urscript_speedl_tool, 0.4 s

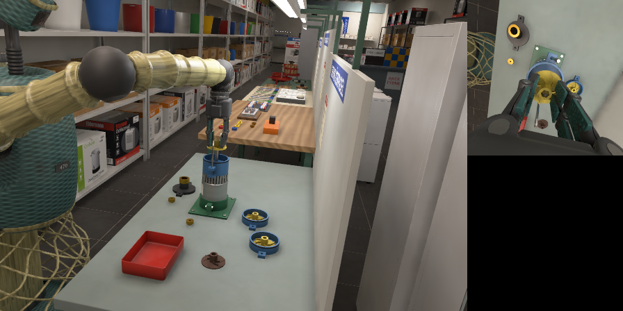R -32 363 1231, 0 100 0, 98 0 -19, 32. Base. Camera 1359, 2 32 95, 100 -7 0

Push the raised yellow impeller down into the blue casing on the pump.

speedl(in_tool([-0.001, -0.002, 0.106, 0.00, 0.00, 0.00]), a=5)
rq_move(182)
set_base([0.000, 0.000, 0.000])
